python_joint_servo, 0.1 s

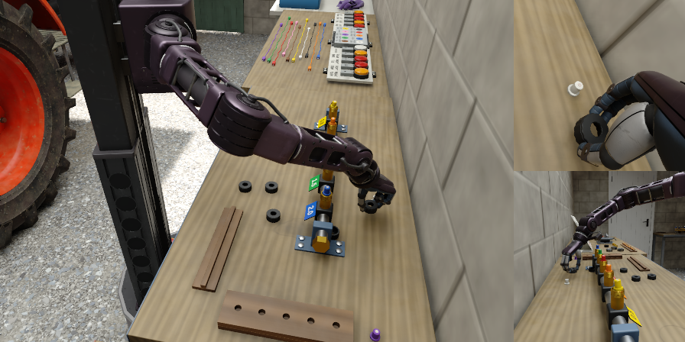R joints 79 67 -106 88 85 -26 1, 523 -333 880, 0 0 -100, 93 36 0, 29, tips 13 19 104, 20 60 105, 5 60 105, -8 34 50, -18 34 46. Torso joints 702. Base. Camera 189 -998 1495, 7 80 -60, 100 -9 0
arm.servo_j([1.380, 1.176, -1.858, 1.529, 1.491, -0.462, 0.019])
arm.gripper.move(0.029)
arm.move_thumb(0.013, 0.019, 0.104)
arm.move_index(0.020, 0.060, 0.105)
arm.move_middle(0.005, 0.060, 0.105)
arm.move_ring(-0.008, 0.034, 0.050)
arm.move_little(-0.018, 0.034, 0.046)
torso.move(0.702)
base.move(0.000, 0.000, 0.000)

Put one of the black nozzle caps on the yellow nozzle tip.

arm.servo_j([1.499, 1.157, -1.905, 1.647, 1.464, -0.532, 0.060])
arm.gripper.move(0.013)
arm.move_thumb(0.013, 0.025, 0.104)
arm.move_index(0.020, 0.056, 0.105)
arm.move_middle(0.005, 0.057, 0.105)
torso.move(0.701)
